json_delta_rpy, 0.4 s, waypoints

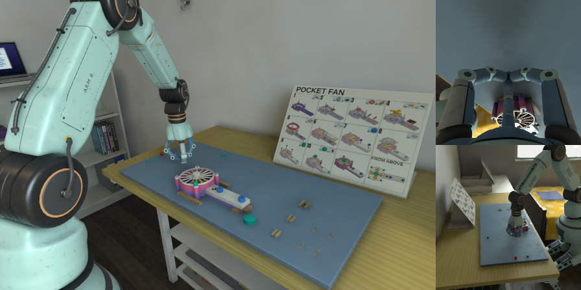R 425 194 48, 0 1 -100, 49 -87 -1, 8, tips 0 -12 132, 10 6 133, -10 6 132. Base. Camera -111 -498 441, 67 64 -37, 67 -74 -6

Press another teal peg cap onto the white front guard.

{"arm": {"position": {"x": -7.4, "y": -89.1, "z": 32.6}, "rotation": {"roll": -0.4, "pitch": 0.0, "yaw": 40.1}, "grip": 0.00, "thumb": {"thumb_x": 0.0, "thumb_y": 3.7, "thumb_z": -2.2}, "index": {"index_x": -4.7, "index_y": -2.8, "index_z": -3.2}, "middle": {"middle_x": 4.8, "middle_y": -2.7, "middle_z": -3.1}}, "base": {"forward": 0.1, "left": 0.0, "turn_left": 0.0}}
